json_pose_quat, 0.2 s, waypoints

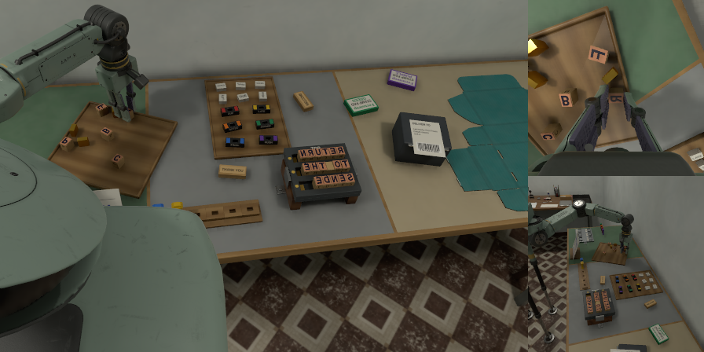R 812 16 40, 0 0 -100, 80 -60 0, 23. Base. Camera -33 -188 865, 59 -12 -80, -11 -99 7
{"arm": {"position": [0.812, 0.016, 0.040], "rotation": [0.001, -0.893, -0.450, 0.001], "gripper": 0.023}, "base": [0.000, 0.000, 0.000]}

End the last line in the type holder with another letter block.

{"arm": {"position": [0.812, 0.016, 0.050], "rotation": [-0.001, -0.894, -0.448, 0.000], "gripper": 0.019}}
